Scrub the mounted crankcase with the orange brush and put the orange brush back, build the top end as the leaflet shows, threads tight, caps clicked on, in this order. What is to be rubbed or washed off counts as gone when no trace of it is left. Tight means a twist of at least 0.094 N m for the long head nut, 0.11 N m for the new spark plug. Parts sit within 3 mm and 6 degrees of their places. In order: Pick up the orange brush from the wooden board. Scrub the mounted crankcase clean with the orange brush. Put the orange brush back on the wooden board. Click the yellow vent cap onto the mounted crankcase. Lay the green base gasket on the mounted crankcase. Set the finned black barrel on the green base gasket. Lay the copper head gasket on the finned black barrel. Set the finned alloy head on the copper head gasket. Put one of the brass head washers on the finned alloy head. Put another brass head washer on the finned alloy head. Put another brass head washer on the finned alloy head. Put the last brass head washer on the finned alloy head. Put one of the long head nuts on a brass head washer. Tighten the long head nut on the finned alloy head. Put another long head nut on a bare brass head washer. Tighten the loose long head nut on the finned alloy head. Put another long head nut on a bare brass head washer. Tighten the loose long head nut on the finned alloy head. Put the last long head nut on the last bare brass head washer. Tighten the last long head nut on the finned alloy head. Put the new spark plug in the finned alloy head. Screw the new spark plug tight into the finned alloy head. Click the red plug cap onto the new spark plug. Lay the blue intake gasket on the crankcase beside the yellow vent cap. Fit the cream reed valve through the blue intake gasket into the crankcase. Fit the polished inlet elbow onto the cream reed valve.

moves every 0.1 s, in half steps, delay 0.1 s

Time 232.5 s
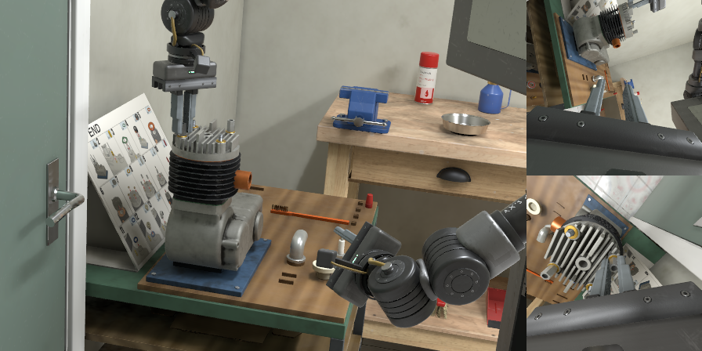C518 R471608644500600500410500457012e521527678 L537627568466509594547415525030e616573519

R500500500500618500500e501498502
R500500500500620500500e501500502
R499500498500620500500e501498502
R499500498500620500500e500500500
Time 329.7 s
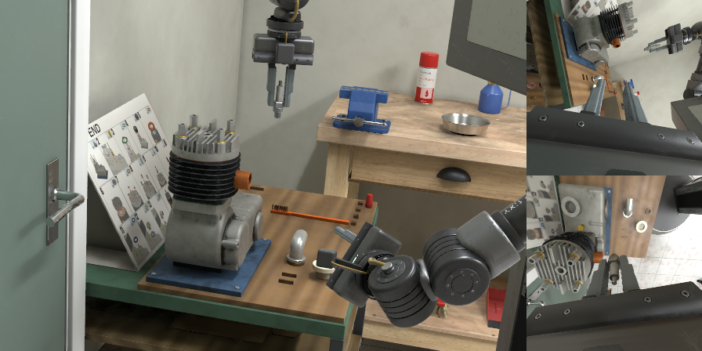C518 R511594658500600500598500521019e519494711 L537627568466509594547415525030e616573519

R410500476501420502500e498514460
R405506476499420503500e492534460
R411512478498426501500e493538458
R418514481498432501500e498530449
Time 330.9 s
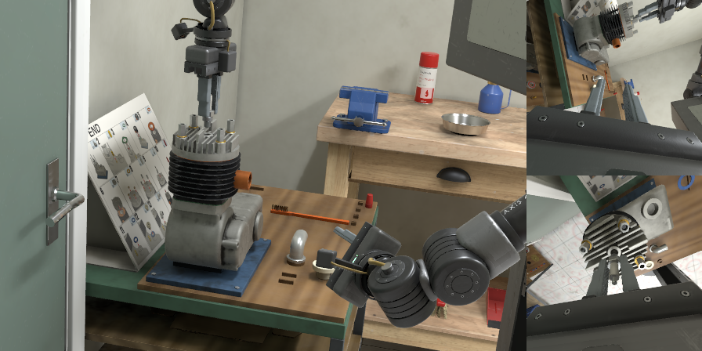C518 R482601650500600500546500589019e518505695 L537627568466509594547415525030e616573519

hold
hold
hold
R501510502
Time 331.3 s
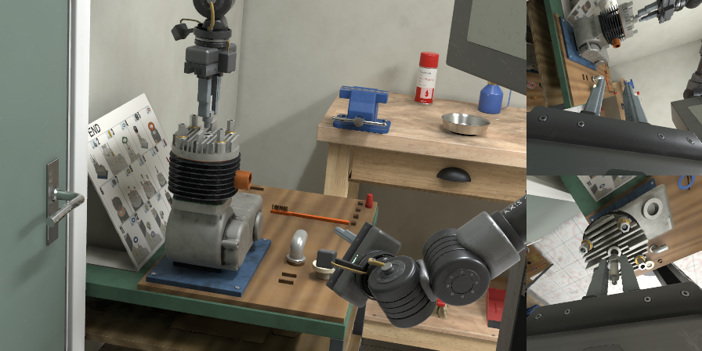C518 R482601650500600500546500589019e518505695 L537627568466509594547415525030e616573519

R501520502
R501526502
R498522501
R500516500
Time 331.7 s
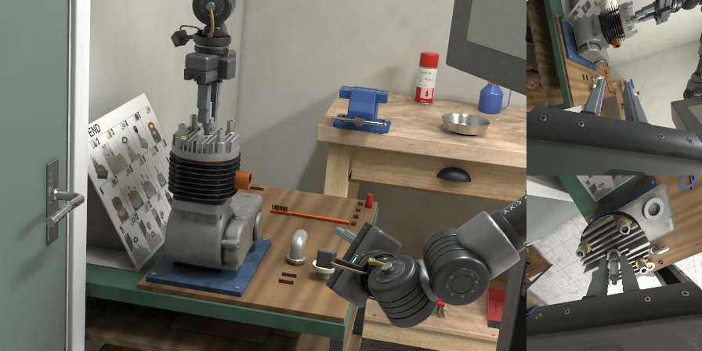C518 R482605651500600500546500589019e518508695 L537627568466509594547415525030e616573519

R500510500
hold
hold
hold
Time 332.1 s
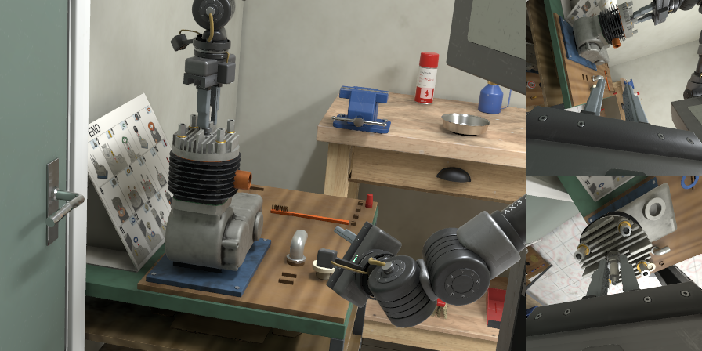C518 R482606651500600500546500589019e518508695 L537627568466509594547416525030e616573519

R500504500498544501500
R500504500498590501500
R500504500498618501500
R500504500500622500500
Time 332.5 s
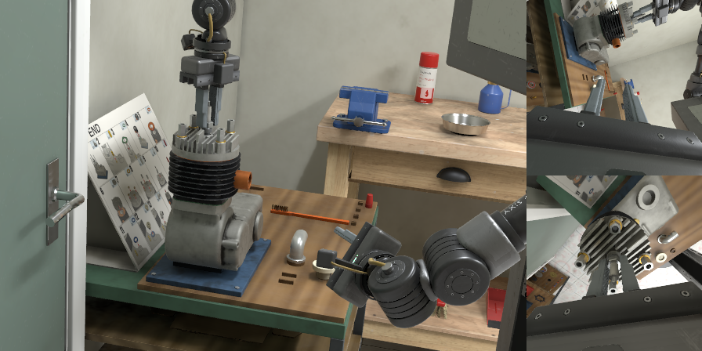C518 R482606651500600500575500566019e517510696 L537627568466509594547415525030e616573519

R500504500500620500500
R500504500498622501500
R500504500498622501500
R500504500500622500500e496520506
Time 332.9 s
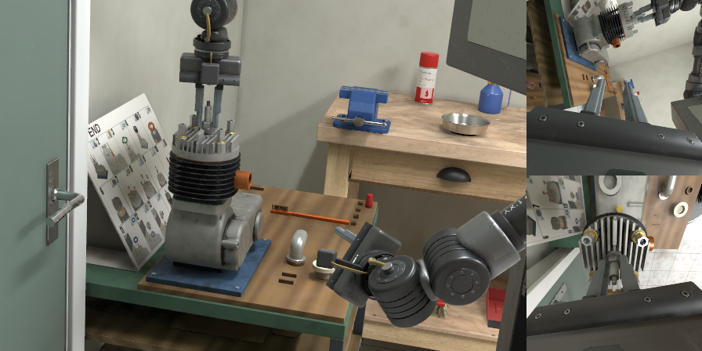C518 R482606651500600500598500482019e515517699 L537627568466509594547415525030e616573519

R500504500500622500500
R500504500500624500500e500502500
R500504500500624500500
R500504500500622500500e500500500
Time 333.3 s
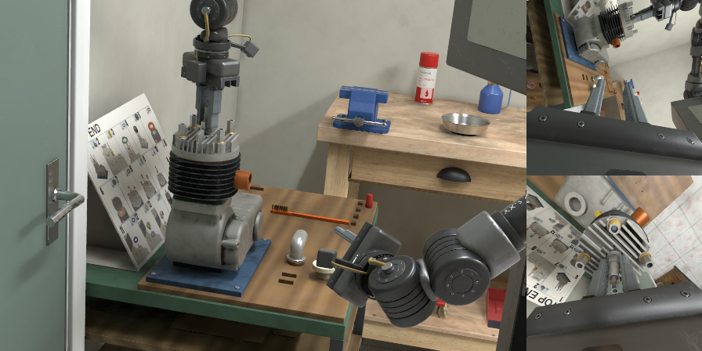C518 R482606651500600500555500416019e515518699 L537627568466509594547416525030e616573519

R500504500500622500500e500500500
R500504500500622500500e500500500
R500504500500622500500e500502500
R500504500500622500500e500502500
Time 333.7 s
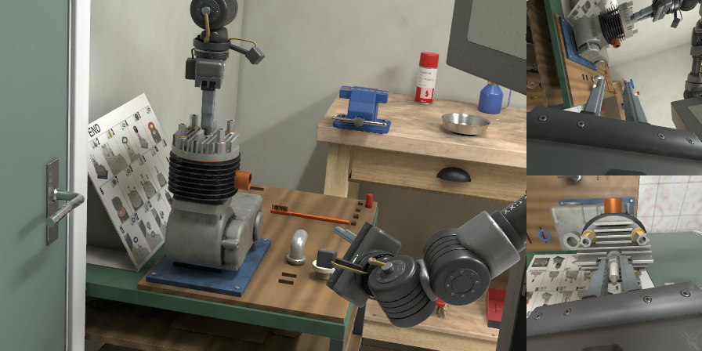C518 R482606651500600500478500402019e515518699 L537627568466509594547415525030e616573519

R500504500500622500500e500502500
R500504500500620500500e500502500
R500504500500622500500e500500500
R500504500500624500500e500500500
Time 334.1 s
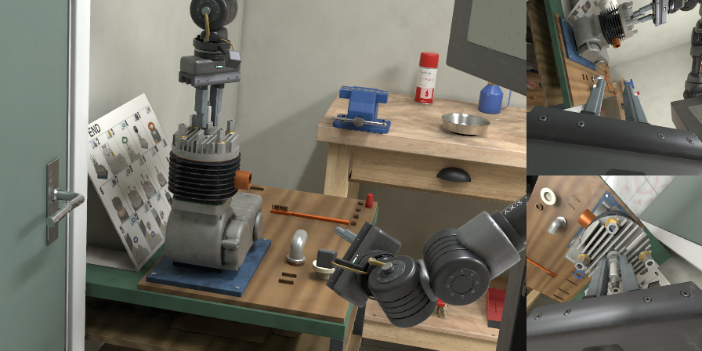C518 R482606651500600500414500448019e515518699 L537627568466509594547415525030e616573519

R500504500500624500500e500500500
R500504500500622500500
R500504500500620500500e499506498
R500504500500620500500e500500500
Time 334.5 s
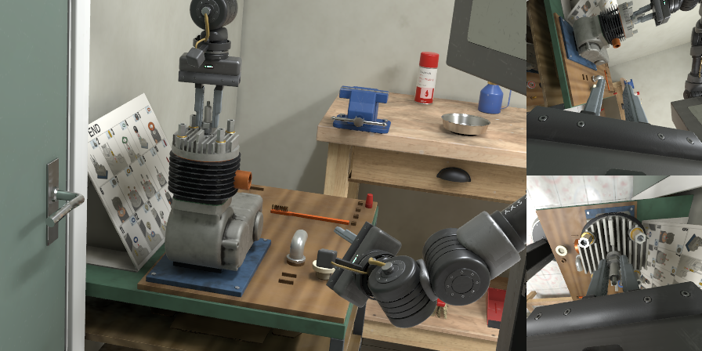C518 R482606651500600500401500517019e515518699 L537627568466509594547415525030e616573519

R500504500500622500500e500498500
R500504500500622500500e500500500
R500504500500622500500
R500504500500614500500
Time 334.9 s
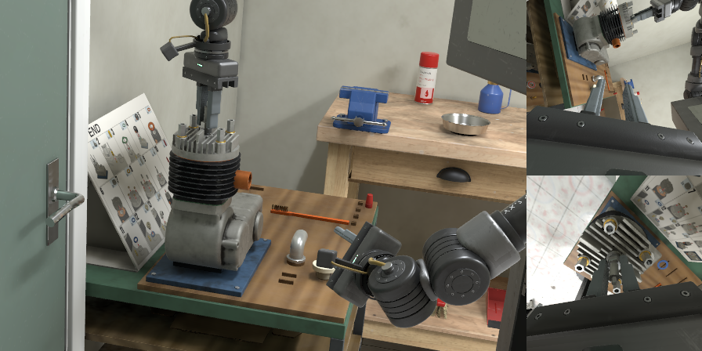C518 R482606651500600500452500588019e515518699 L537627568466509594547415525030e616573519

R500504500500578500500
hold
R500504500500508500500
hold
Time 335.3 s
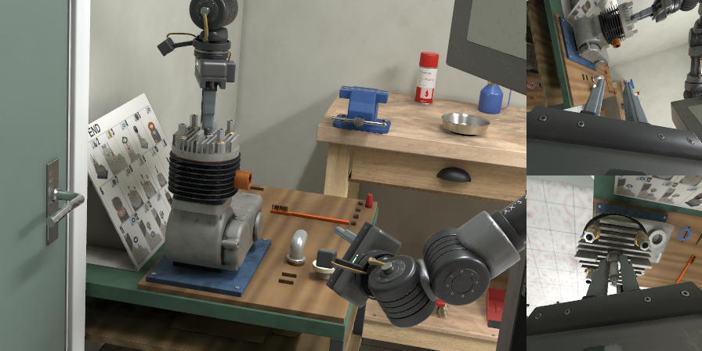C518 R482606651500600500485500599019e514521699 L537627568466509594547415525030e616573519

hold
R500504500500500500510
R500504500500500500509
hold
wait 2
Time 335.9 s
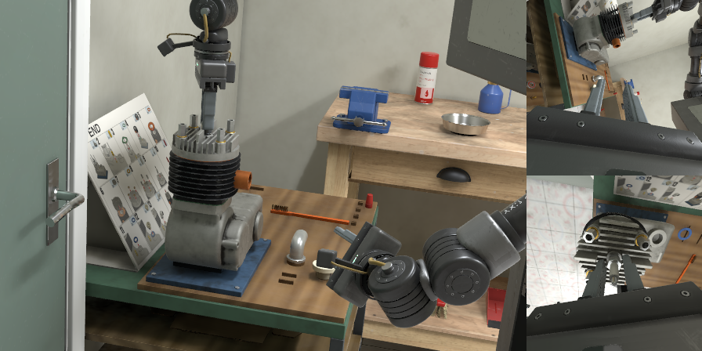C518 R482607651500600500485500599028e514521699 L537627568466509594547415525030e616573519

hold
R500500500500476500500
R500500500500432500500e503482497
R500500500500396500500
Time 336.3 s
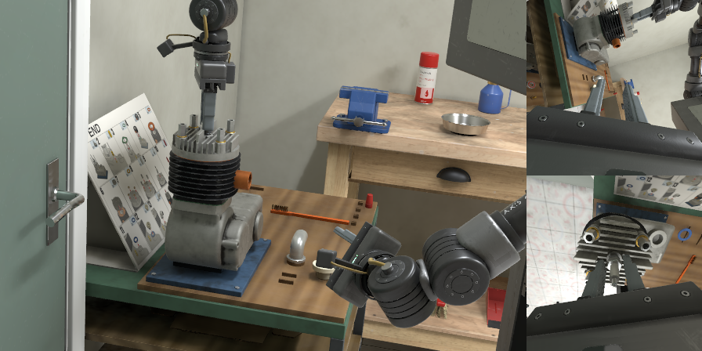C518 R482607651500600500476500597028e515520699 L537627568466509594547415525030e616573519

R501498502500382500500
R503498501500382500500
R501498502500380500500e507470489
R501498502500380500500
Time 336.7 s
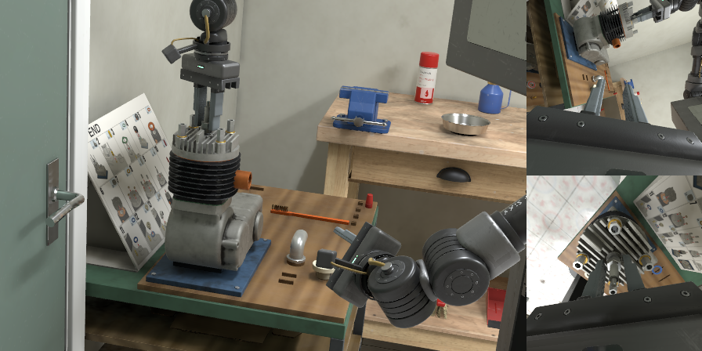C518 R482607651500600500415500552028e516515698 L537627568466509594547415525030e616573519

R500498500500380500500e505480492
R500500500500380500500
R500500500500380500500e501496497
R500498500500382500500e499502498
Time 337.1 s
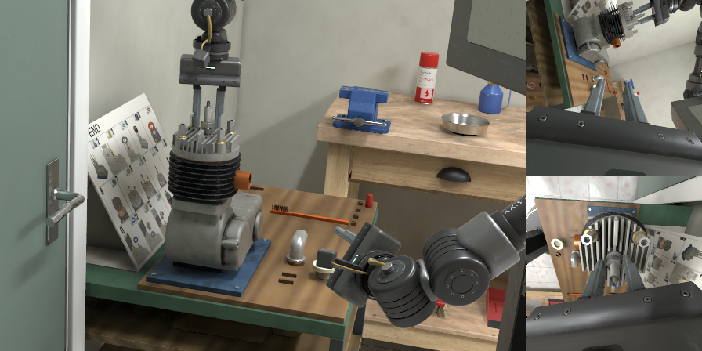C518 R482606651500600500403500475028e517512696 L537627568466509594547415525030e616573519

R501500502500380500500e497508503
R500500500500380500500
R501500502500380500500e500498500
R500498500500380500500e501498502
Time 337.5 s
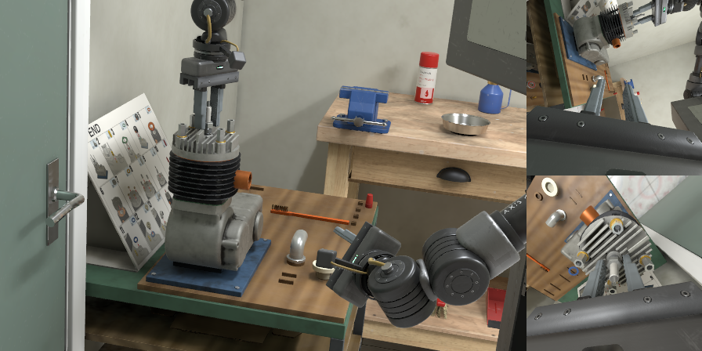C518 R482606651500600500451500413028e516512696 L537627568466509594547415525030e615573519

R500498500500380500500e499504503
R500498500500380500500
R500500500500380500500e501498502
R500500500500378500500e500500504
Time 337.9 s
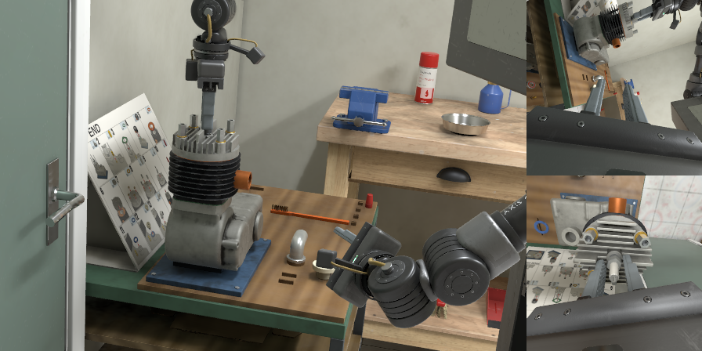C518 R482606651500600500528500404028e517511696 L537627568466509594547415525030e616573519

R500500500500380500500e498504507
R500498500500380500500e499502503
R500500500500382500500e499504503
R500500500500380500500
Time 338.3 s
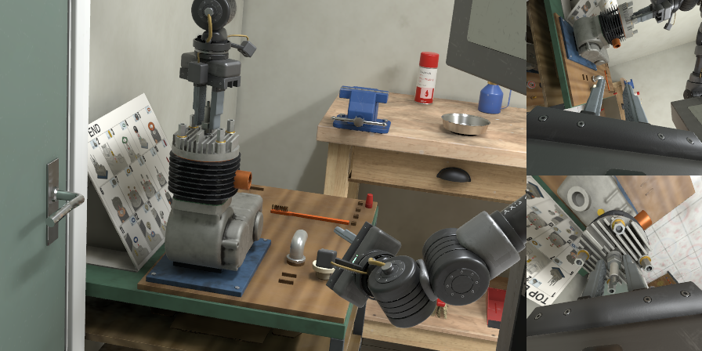C518 R482606650500600500589500454028e516512697 L537627568466509594547415525030e616573519

R501500502500380500500e500498500
R501498502500380500500e499500503
R501500502499380498500
R500498500500404500500
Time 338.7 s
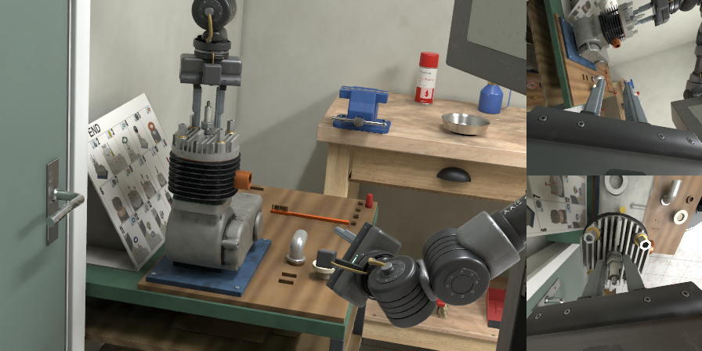C518 R482606651500600500595500532028e516511697 L537627568466509594547415525030e615573519

R500498500500446500500
hold
hold
R500500500500502500472
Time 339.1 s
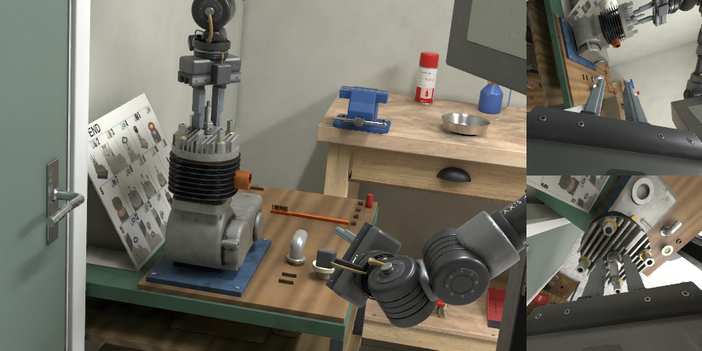C518 R482606651500600500578500562028e517510696 L537627568466509594547415525030e615573519

R500500500
hold
hold
R502500499500522500500
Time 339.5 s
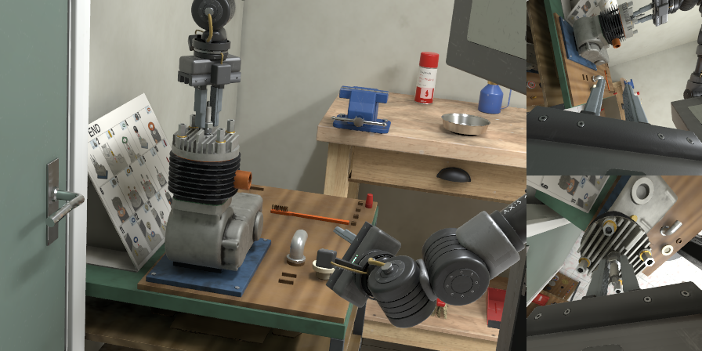C518 R482606651500600500579500561019e517510696 L537627568466509594547415525030e615573519

R502500499500564500500
R500500500500598500500
R500500500500616500500
R500500500500618500500
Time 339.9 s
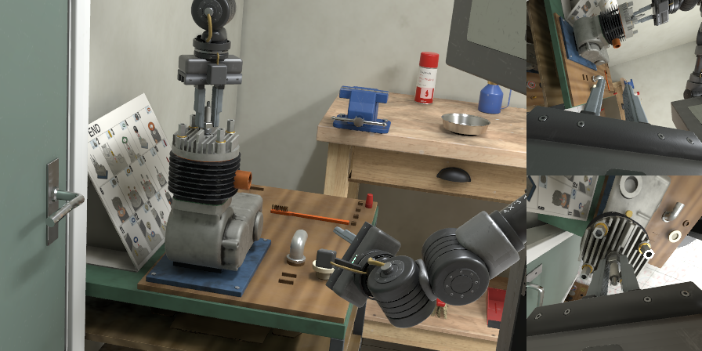C518 R482606651500600500598500522019e516513697 L537627568466509594547415525030e615573519

R500500500500618500500
R500500500500616500500
R500500500500616500500e498512505
R500500500500616500500e500502500
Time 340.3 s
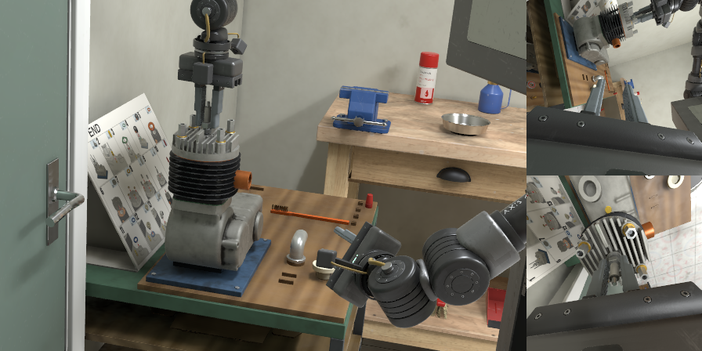C518 R482606651500600500584500446019e515518699 L537627568466509594547415525030e616573519

R500500500500618500500
R500500500500616500500e500500500
R498500501500616500500e500500500
R498500501500616500500e501496497
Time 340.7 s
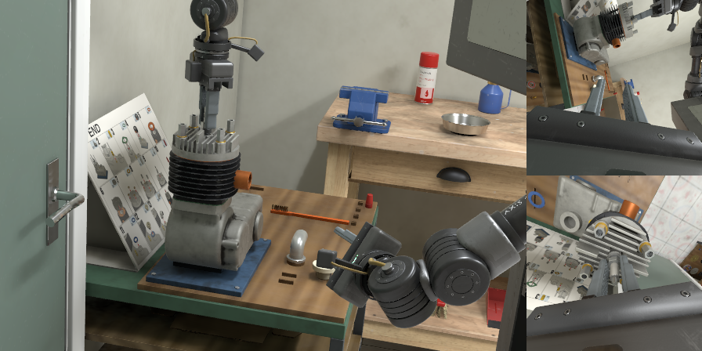C518 R482606651500600500523500403019e515518699 L537627568466509594547415525030e616573519

R498500501500618500500e501496497
R498500501500616500500
R498500501500616500500e500500500
R499500503500618500500e500498500
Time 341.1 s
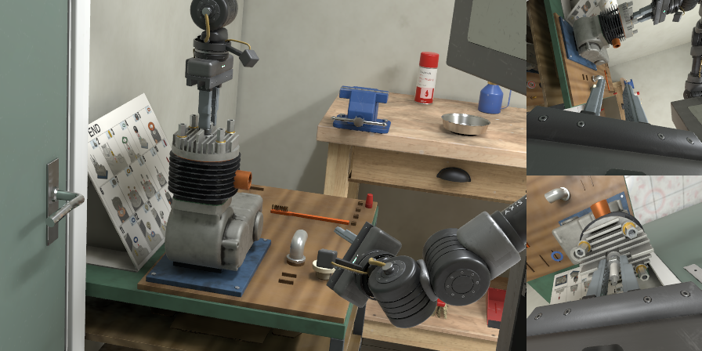C518 R482606650500600500447500415019e515518699 L537627568466509594547415525030e616573519

R501500502500616500500e500498496
R501500502500616500500e500498496
R501500502500616500500e500500496
R501500502500616500500e500500496
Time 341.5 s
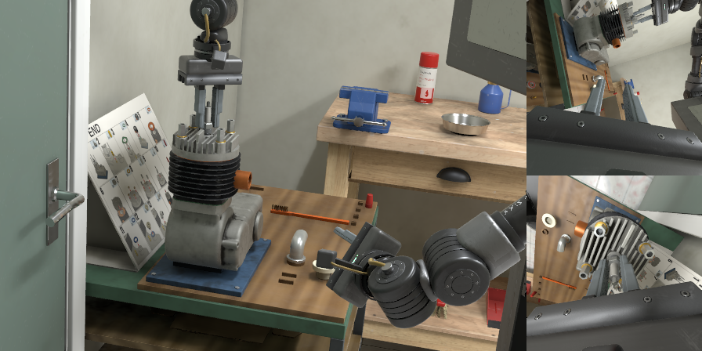C518 R482606650500600500403500476019e515518699 L537627568466509594547415525030e616573519

R501500502500616500500e500500496
R501500502500618500500
R501500502500616500500e499504498
R501500502500616500500e500500496
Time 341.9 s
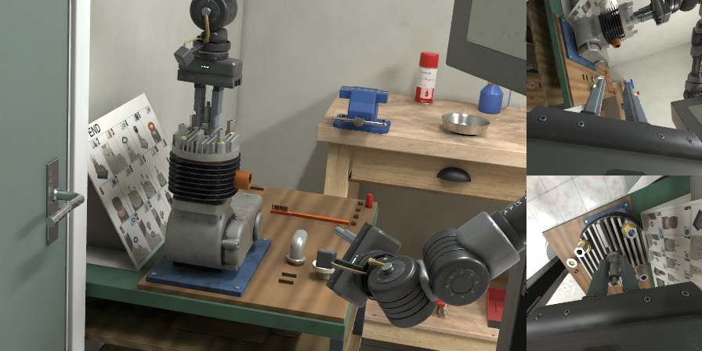C518 R482606650500600500410500543019e515518699 L537627568466509594547415525030e616573519

R501500502500616500500e501494497
R503500501500616500500
R502500499500614500500
R502500499499592498500
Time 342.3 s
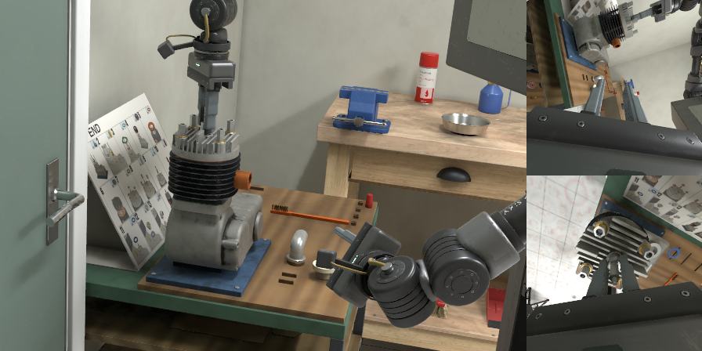C518 R482606651500600500475500597019e515520699 L537627568466509594547415525030e616573519

R502500499499552498500
hold
R502500499500502500500
hold
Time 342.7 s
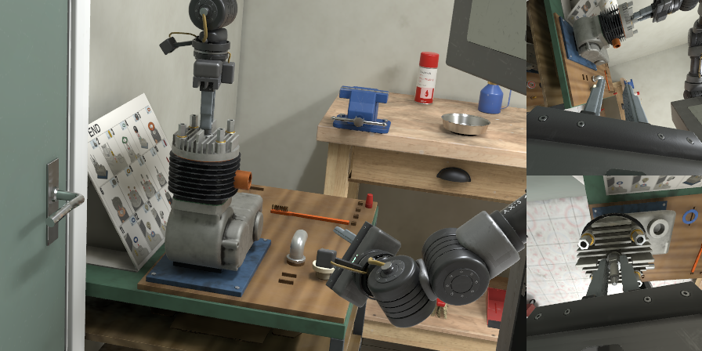C518 R482606651500600500508500600019e514521699 L537627568466509594547415525030e616573519

hold
R502500499500500500510
R502500499500500500509
hold
hold
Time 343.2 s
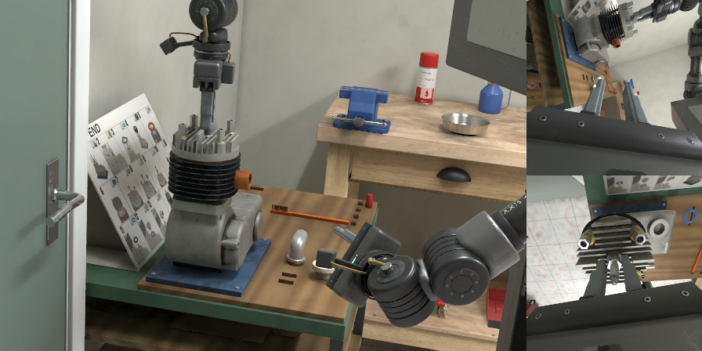C518 R482606650500600500508500600029e514522699 L537627568466509594547415525030e616573519

R501500502500492500500
R499500503500454500500
R499500503500414500500e503480497
R500498500500386500500
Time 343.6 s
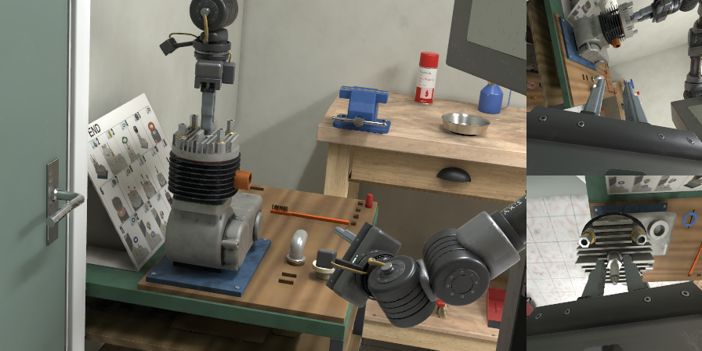C518 R482606651500600500489500599028e515520699 L537627568466509594547415525030e616573519

R502498499500380500500
R502498499500378500500e505472492
R500500500500380500500
R501500502500382500500
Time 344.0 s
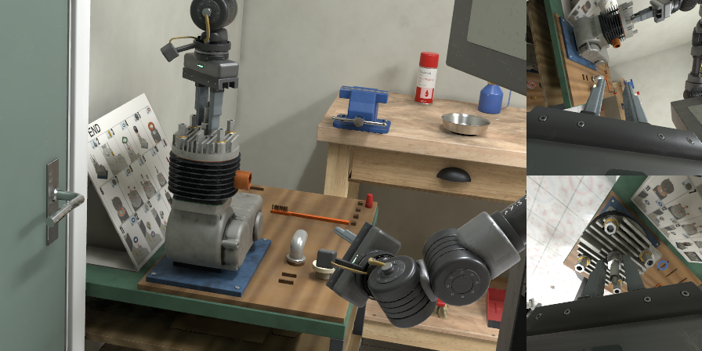C518 R482606650500600500422500562028e516515698 L537627568466509594547415525030e616573519

R501500502500380500500
R500498500500380500500e503490497
R500500500500378500500
R500500500500380500500e500500500
